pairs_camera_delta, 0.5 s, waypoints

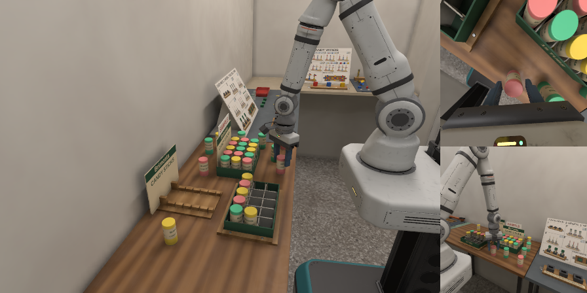R 235 51 1009, 4 89 45, -49 -38 79, 50. Base. Camera 569, -4 -89 -45

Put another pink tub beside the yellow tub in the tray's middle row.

position x=+0 y=+0 z=+0 grip=-20 | base forward=+0 left=+0 turn_left=+0.0
